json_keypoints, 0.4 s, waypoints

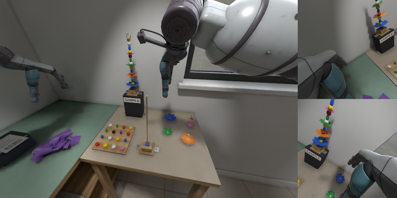R 686 11 1093, 0 0 -100, 100 0 0, 119, tips 21 -14 152, 30 130 154, 6 130 155. L 605 541 1062, 0 0 -100, -100 0 0, 119, tips 21 13 152, 30 -130 154, 6 -130 154. Base. Head 10 30. Camera 264 15 1266, 85 15 -50, 17 -99 0
{"right": {"points": [685.7, 11.1, 1212.5, 616.1, 11.1, 1092.6, 755.1, 11.1, 1092.5], "thumb": [21.3, -13.6, 151.9], "index": [30.0, 129.6, 153.6], "middle": [5.7, 130.3, 154.5]}, "left": {"points": [605.1, 541.5, 1181.8, 535.5, 541.5, 1061.8, 674.5, 541.5, 1061.8], "thumb": [21.4, 13.5, 151.9], "index": [29.9, -129.6, 153.6], "middle": [5.8, -130.1, 154.5]}, "base": [0.0, 0.0, 0.000], "head": [0.171, 0.523]}

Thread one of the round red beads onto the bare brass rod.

{"right": {"points": [685.7, 11.1, 1212.5, 624.3, 11.1, 1092.6, 747.0, 11.1, 1092.5], "thumb": [21.2, -13.5, 151.9], "index": [23.9, 129.6, 153.6], "middle": [5.7, 80.1, 139.5]}, "base": [0.0, -0.1, 0.000], "head": [0.171, 0.522]}
